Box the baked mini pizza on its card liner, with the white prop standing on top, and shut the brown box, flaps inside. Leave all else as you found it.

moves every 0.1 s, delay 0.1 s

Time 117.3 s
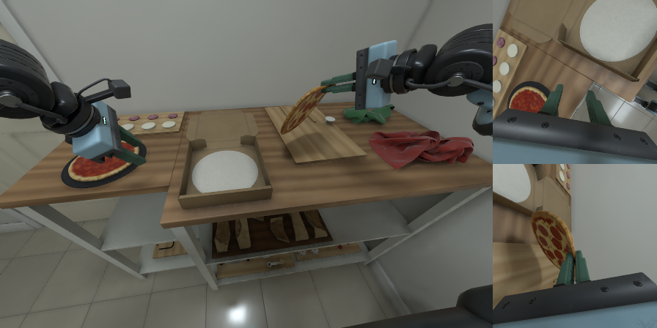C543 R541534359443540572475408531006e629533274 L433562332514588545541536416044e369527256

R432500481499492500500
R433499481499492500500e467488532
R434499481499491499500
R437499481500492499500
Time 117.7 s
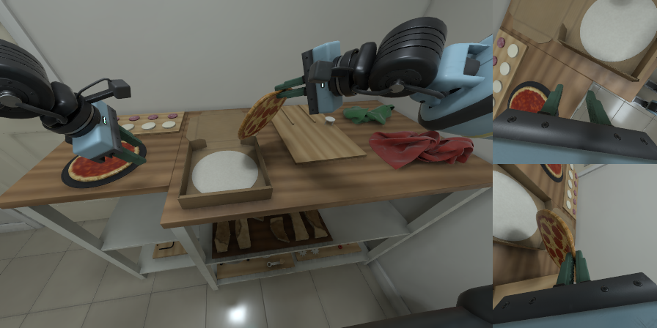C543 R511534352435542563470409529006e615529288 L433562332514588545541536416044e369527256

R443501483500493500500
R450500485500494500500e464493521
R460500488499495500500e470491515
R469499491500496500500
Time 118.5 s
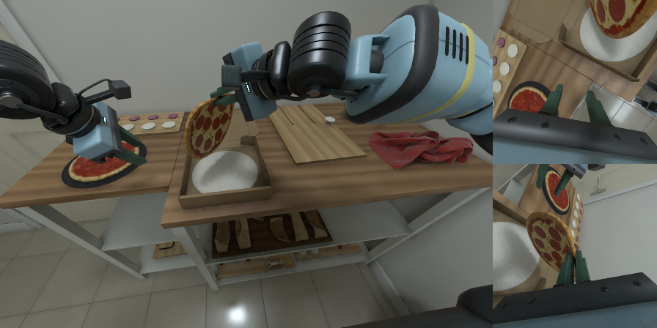C543 R482534344428544554465410527006e594525300 L433563332514588545541536416044e369527256

hold
hold
hold
hold
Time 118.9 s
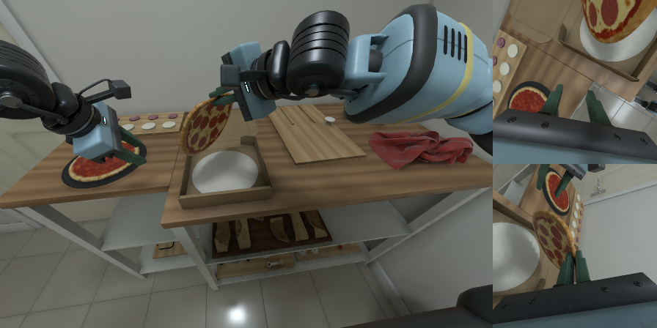C543 R482534344428544554465410526006e594525300 L433563332514588545541536416044e369527256

hold
hold
R497516503497500496500
R495532504495500493500
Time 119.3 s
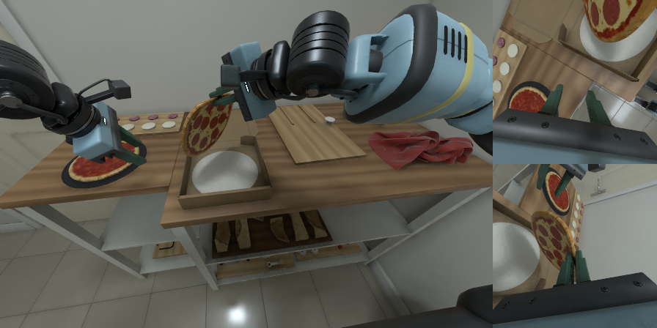C543 R482537345429547553463411528006e593526301 L433563332514588545541536416044e369527256

R498538502495500493500
R504535497495500494500
R513532490495500494500e506505498
R520531485495500493500e512502495
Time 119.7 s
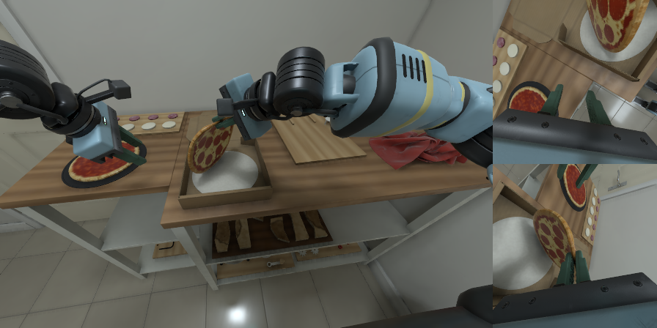C543 R482551344434556550455417534006e592529302 L433563332514588545541536416044e369527256

R524533483494500491500
R525536482492500489500
R523539484491500488500
R519539487492500488500
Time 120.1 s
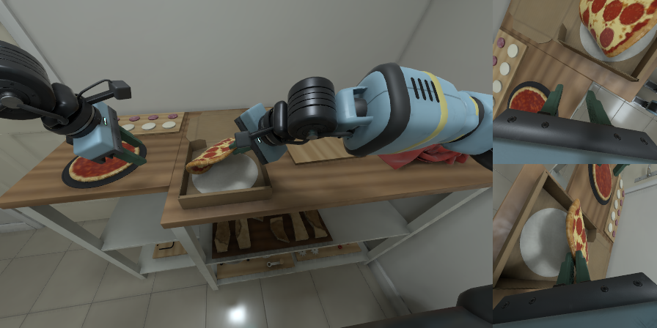C543 R492566336442569543445428542006e598531300 L433563332514588545541536416044e369528256

R514539490492500489500
R510534492493501491500e494505503
R506526495496501494500e497502502
R504519497498500497500
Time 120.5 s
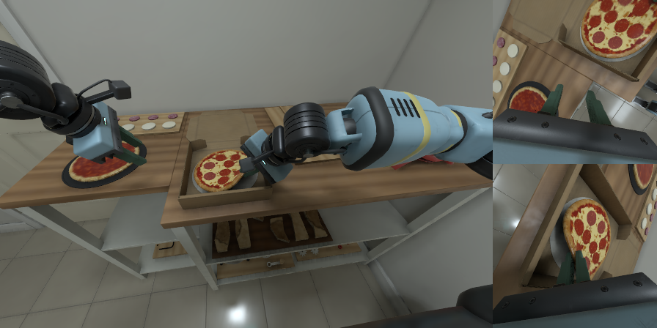C543 R498582332454581535435442550006e598534300 L433563332514588545541536416044e369528256

R503511498
R501505499499500499516
R499503500
R499502501498500499500
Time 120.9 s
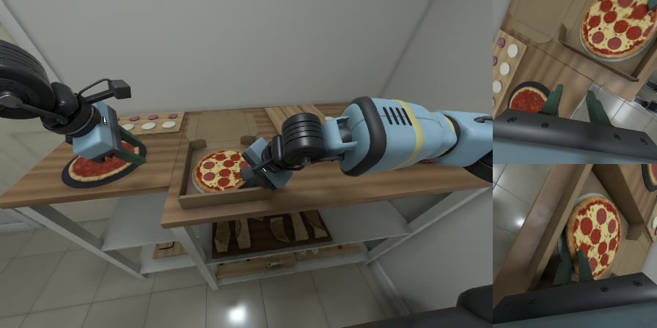C543 R499586331456583534434444550022e598535300 L433563332514588545541536416044e369527256

R503502498498500498500
R507497495499500498500
R512475491
R517455491500502502540
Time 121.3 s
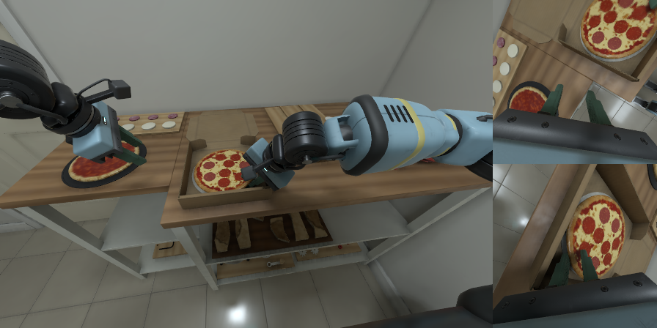C543 R501585330458585532433447552022e598535300 L433563332514588545541536416044e369527256

R524460499498511505540
R530477512495521508537
R536487524494525510500e526500482
R541489531494526511500e527502480
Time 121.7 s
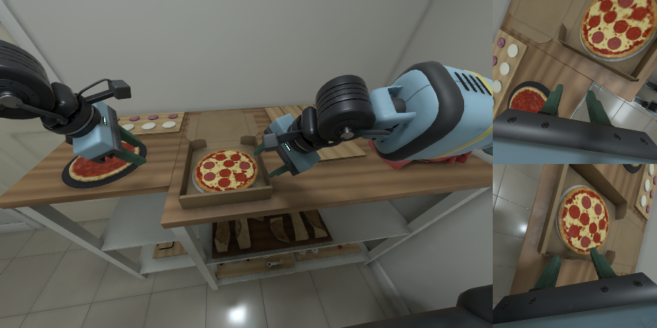C543 R514569333457582539455444569064e611530292 L433563332514588545541536416044e369527256

R545491536494526510500e526503480
R546493538494526510500
R544495539494526510500
R541497537494525510500
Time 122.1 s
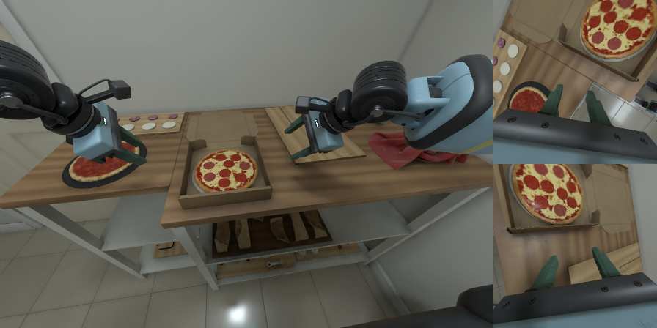C543 R532566347461579547490446584064e618532285 L433563332514588545541536416044e369528256

R538498536496526511500
R536500536499526513500
R534503536500526513500
R534504537500526513500e503504498
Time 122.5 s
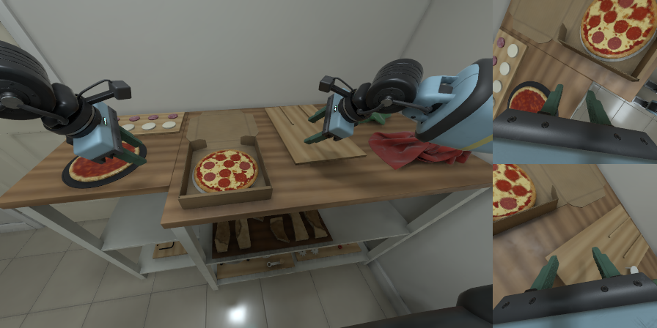C543 R551566365468575559538454580064e623536281 L433563332514588545541536416044e369528256

R534505538500526513500e500502500
R534505538500527513500
R532507537499527513500
R531507537500526513500
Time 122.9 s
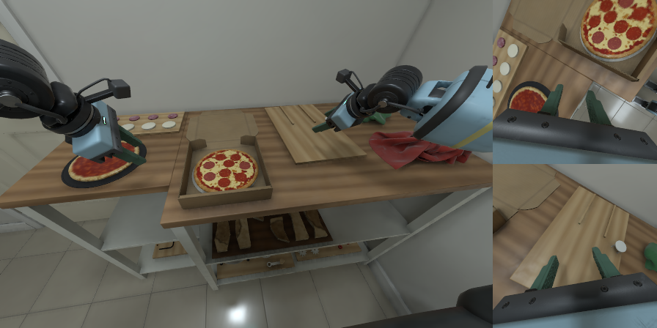C543 R566568381480570569575466557064e622537282 L433562332514588545541536416044e369527256

R530508536500526513500
R530508534500526513500
R528508532500526513500
R526507530499526513500
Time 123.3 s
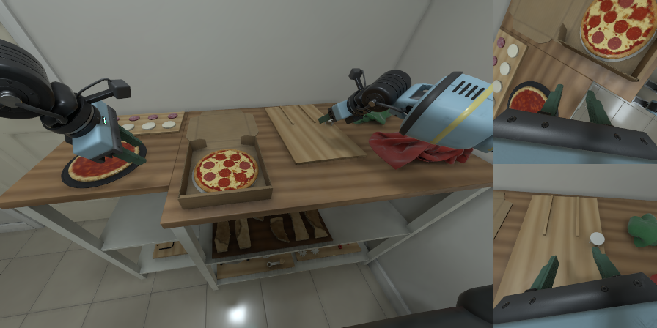C543 R580572396494567574596484522064e617540288 L433562332514588545541536416044e369527256

R523506527499527513500e480500516
R520505522500525512500
R511503512500515507500 L500500500
R503502504500505502500
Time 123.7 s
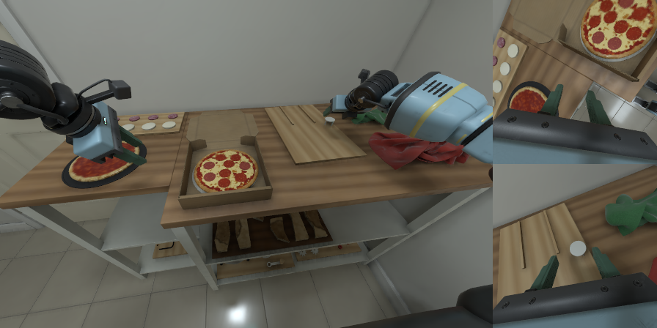C543 R588575405507568573599500490064e610541293 L433563332514588545541536416044e369527256

hold
hold
R500509505
R501518511
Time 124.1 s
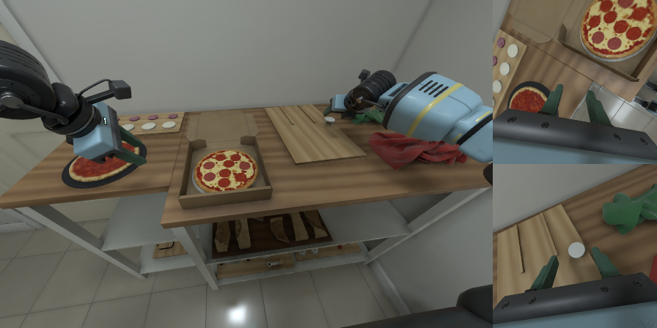C543 R588575405508568573599500489064e610541294 L433563332514588545541536416044e369527256

R501522515
R501520514
R501515511
R501510509
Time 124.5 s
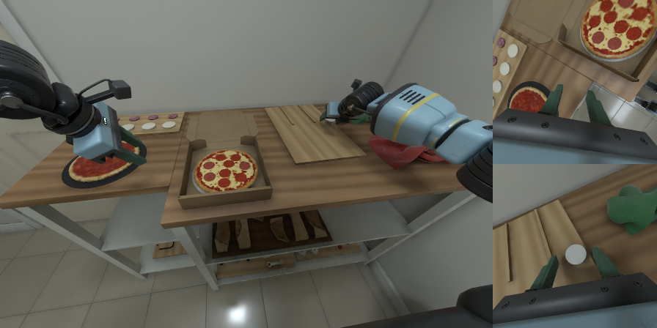C543 R589584412508568573599500489064e603546298 L433563332514588545541536416044e369527256

hold
R500501501
hold
R501500500500500500473
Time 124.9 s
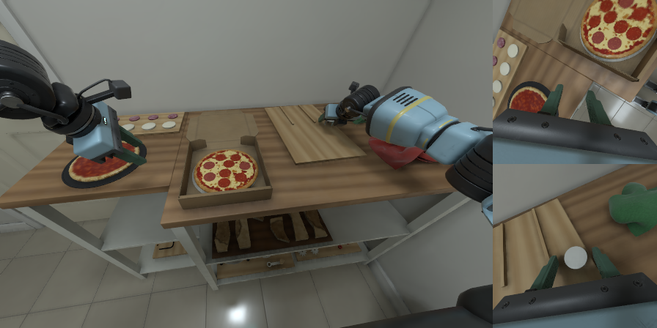C543 R589586413508568573599500489064e602546299 L433563332514588545541536416044e369527256

hold
hold
hold
hold
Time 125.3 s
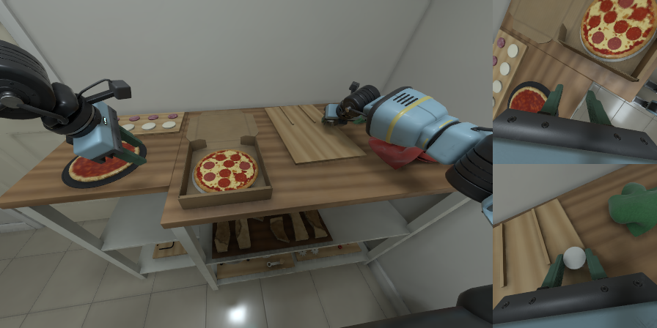C543 R590586413508568573599500489039e602546299 L433563332514588545541536416044e369527256

hold
R499497500
R496483497
R492467492
R483462483
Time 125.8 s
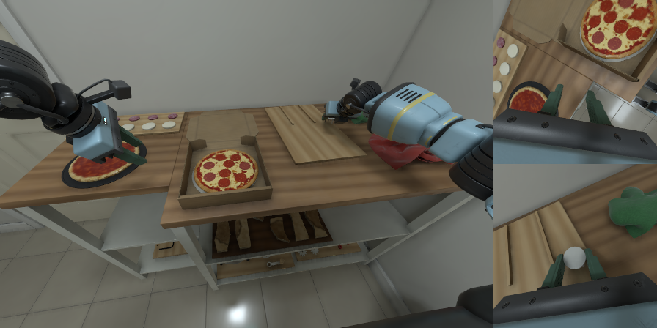C543 R588578411508568573599500489038e603543298 L433563332514588545541536416044e369527256

R475466475
R470472471
R471477472e509485493
R481486482e503490498
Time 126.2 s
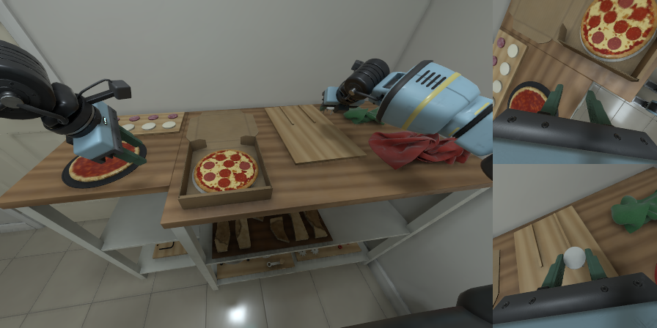C543 R575566400508568573599500489038e608537294 L433563332514588545541536416044e369528256

hold
hold
hold
R482500489500497500500
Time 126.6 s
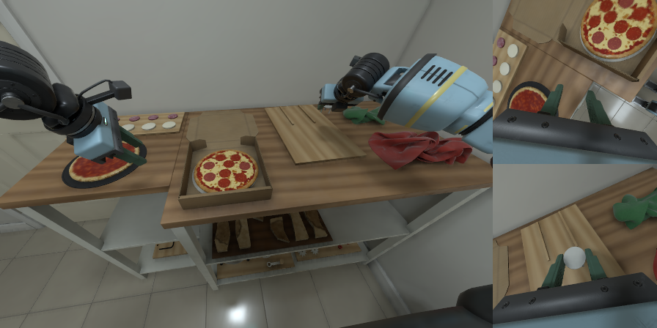C543 R574565399508568573599500489038e609536294 L433563332514588545541536416044e369528256

R465501478500494500500
R455501472500493500500
R451501469500493500500e497497502
R445501465500493500500e493494504
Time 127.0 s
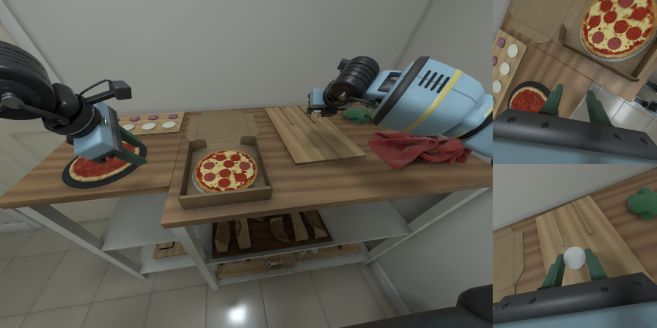C543 R558565389502568573600500497038e609537294 L433563332514588545541536416044e369527256

R442501463500493500500
R440500462500493500500
R439503461499492500500
R440502462499492500500e475496513
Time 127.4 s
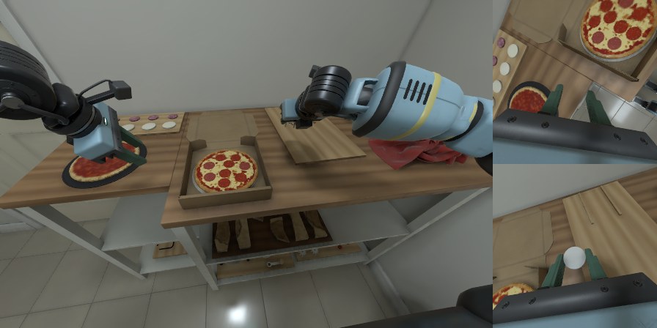C543 R532565373494568573600500508038e604535297 L433563332514588545541536416044e369528256

R442502463499493501500e471493513
R445501465500493501500
R448502468500493500500
R454504472500493500500
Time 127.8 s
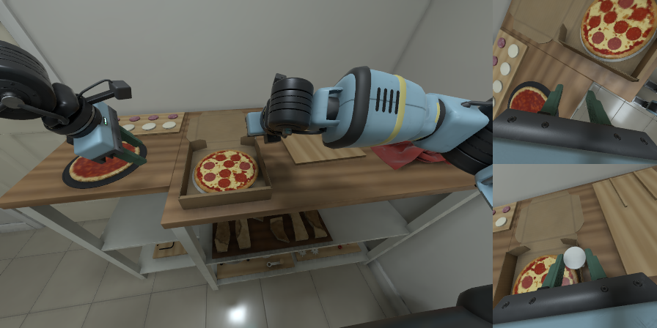C543 R504566356485568572598500520038e587534304 L433563332514588545541536416044e369528256

R460504476500493500500e473497507
R466513479 Le500501500
R470523483500498500500
R477533488
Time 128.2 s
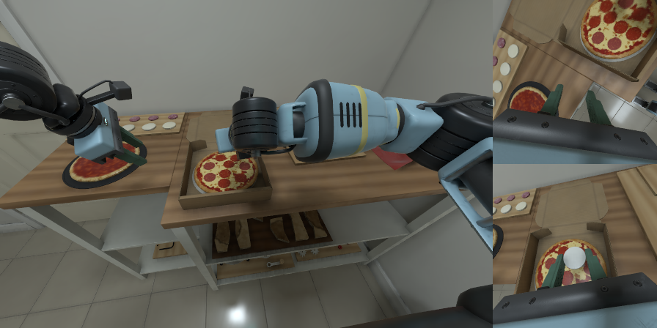C543 R490570348481568571596500526038e578533307 L433563332514588545541536416044e369527256

R485533492
R493529495e492513501
R498519498
R500509500
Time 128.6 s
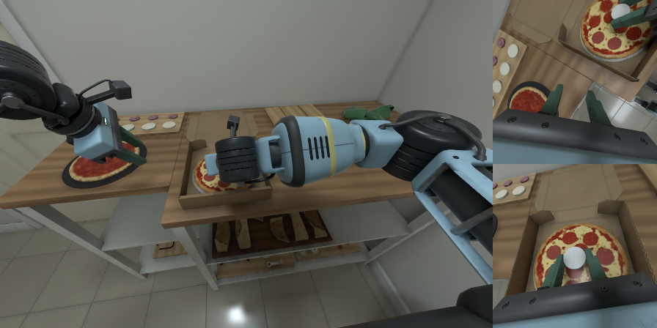C543 R484584345481568571596500527038e571542308 L433563332514588545541536416044e369528256

R500504500499500500522 L500501501499498499500
L503501507499486496500
R501496499 L507502516499474492500
R502480496 L512504528498469490500
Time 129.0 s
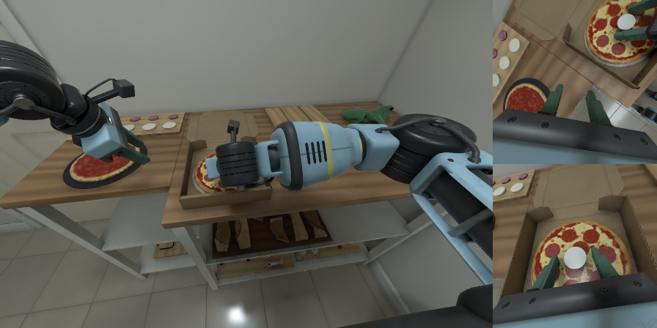C543 R484585345480568570596500527060e571543308 L435564336511588546559532426044e371527259

R503466494500500500484 L516506538498468490500
R506471504495502499500 L520508546498468490500
R510485518490504497500 L523508551498468490500
R516492536488505497500 L524509552498468490500
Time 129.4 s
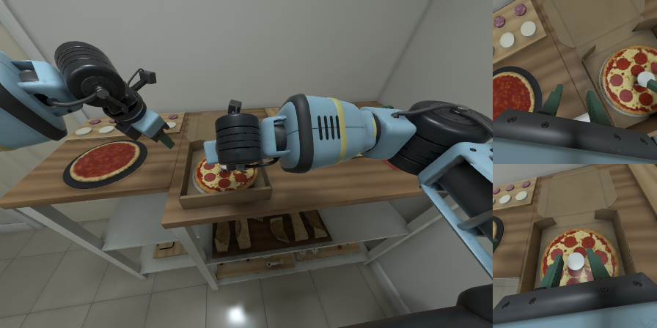C543 R487574347484574566597500524044e572536308 L443567355502589546591517462044e387528275

R522494549488505497500 L523509551498468490500
R525495555488504498500 L520507544499469490500
R525496555488504498500 L517505535499471491500
R522496549489504497500 L509503521500481494500
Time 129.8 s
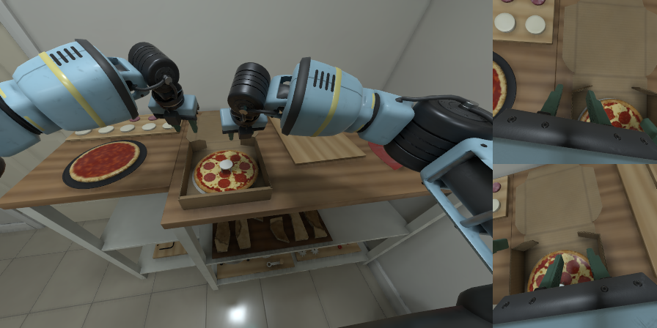C543 R497571369490585551598501517044e570535308 L452570374495591542600502507044e410530288

R519496542490504497500
R512497527493503498500
R505499511 L499499500500500500500
hold
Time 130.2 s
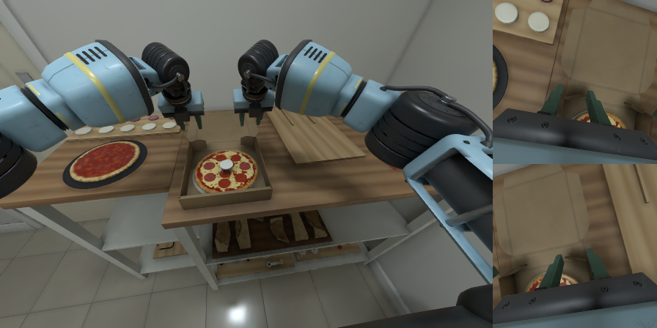C543 R503570381494591541599500513044e563534308 L453570375494591542599500514044e413530288

hold
hold
L500500500
hold
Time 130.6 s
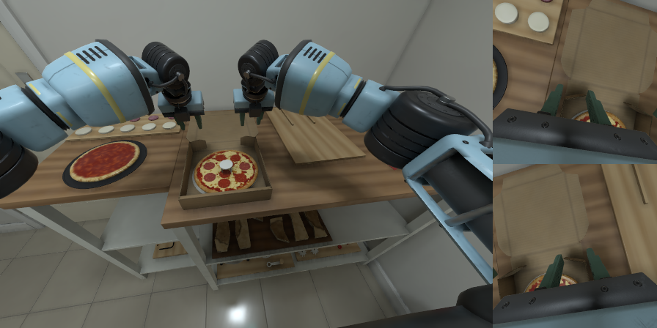C543 R503570381494591542599500513044e563534308 L453570376494591542599500514044e413530289

L500500500
hold
L499500500
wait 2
L499517511
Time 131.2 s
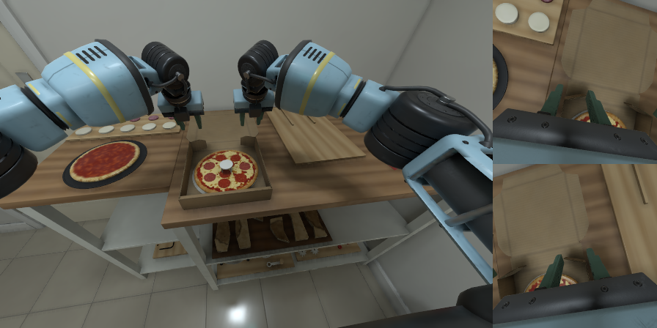C543 R503570381494591542599500513044e563534308 L453570376494591542599500514044e413530289

L499534521
L500541515
L501536502
L501521488
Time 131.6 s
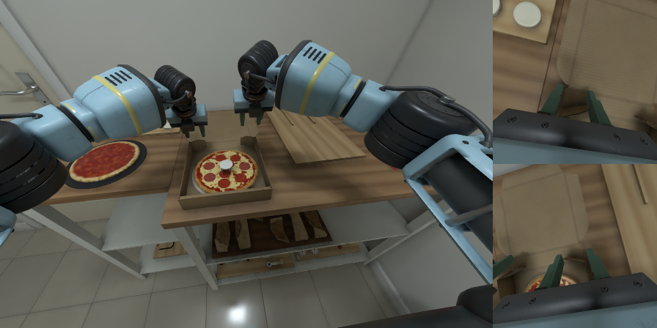C543 R503570381494591542599500513044e562534308 L452584381494591541599500514044e417536290

L502506479501500500500
L502499477503500500500e474494492
R500503502e499498500 L502499478506500501497
R498516512e489505501 L499500481509500502500
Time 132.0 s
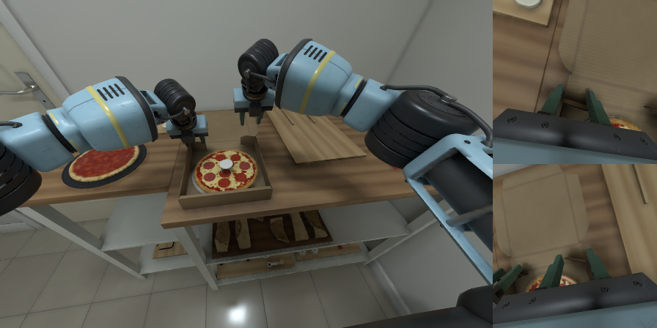C543 R504570381494591542599500513044e562533308 L453586371494588546599500514041e406536287

R495529522e479513501 L498498485512500502493
R496541515 L496500487513500501500
R499536503 L496499490513500501490
R502522488 L497498492512500502500
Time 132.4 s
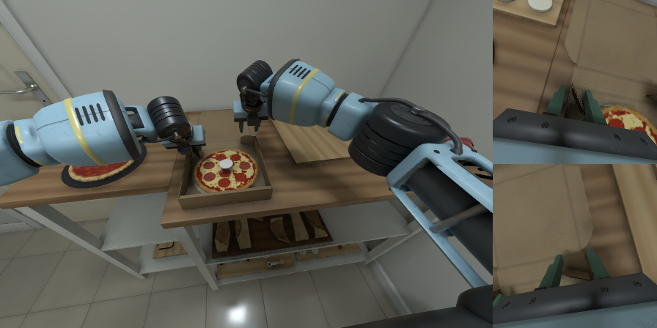C543 R502584387495591542599500513044e558540309 L452586365492578563599500514024e397536282

R504507477 L498498494511500502491
R505500473 L498499497
R505500474 L498500499502500500485
R505501479
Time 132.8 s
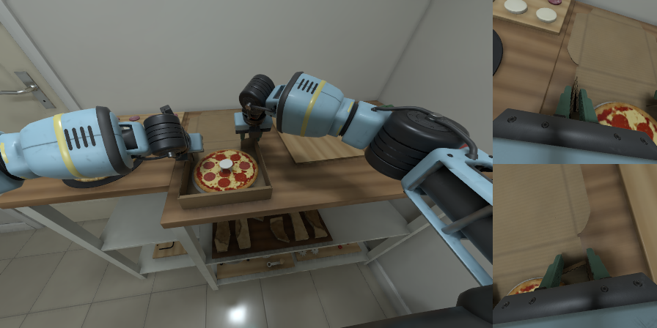C543 R504586378494590542599500513044e566541309 L451585364490571570599500514009e394537281

R506501484499500500491
R507501488
R507500491500500500476
R507500494
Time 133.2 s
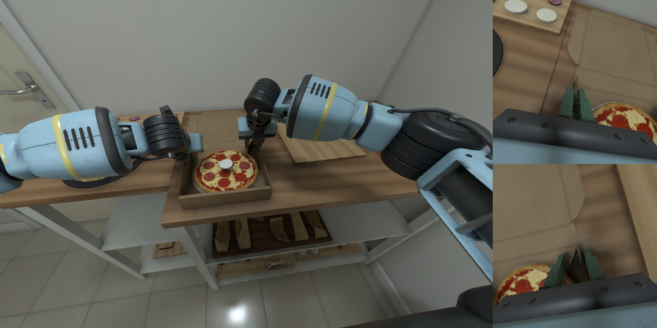C543 R506586371494591542599500513029e573541308 L451585364491571570599500514008e393537281

R506500497500500500479
hold
hold
hold
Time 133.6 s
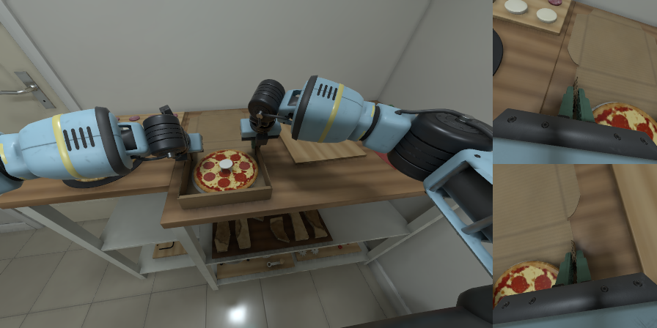C543 R508586370494590542599500513007e576541308 L451585364491571570599499514008e393537281

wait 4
R500500500499499500518
R502496500
R503490501
R503474504500500499500
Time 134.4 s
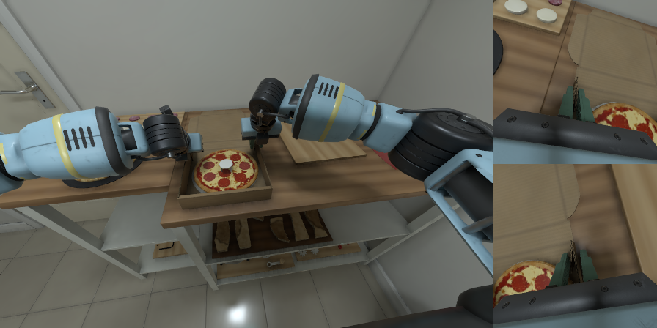C543 R509584370494591542599500513026e577540307 L451585364491571570599499514008e393537281

R501462508501501501520
R501471515503502512500
R503490522504503522500
R508500531505504527500
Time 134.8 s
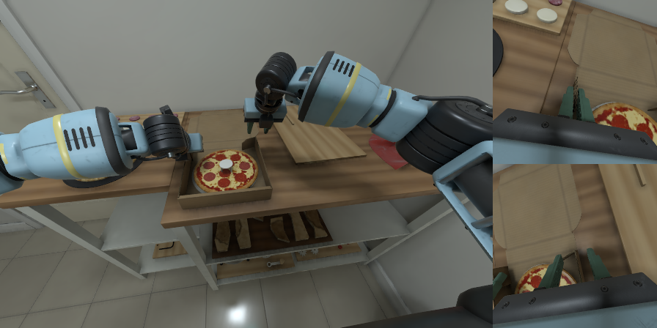C543 R510573375485588545599511511046e578536307 L451585364491571570599499514008e394537281

R509501536506504528500
R510500538507504528500
R512499538507505528500
R512498535506505528500
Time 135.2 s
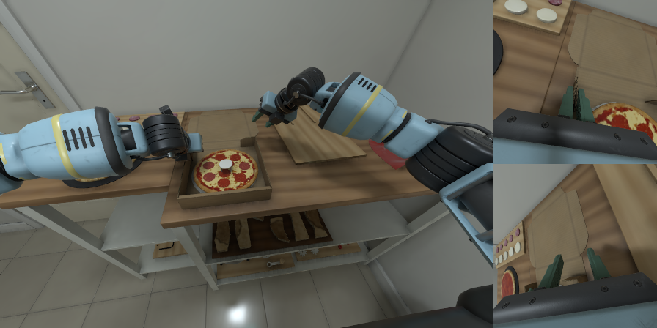C543 R514573390455570555587549508046e588547305 L451585364491571570599499514008e393537281

R510498530506504525500
R506499517504503516500
R502500505
hold
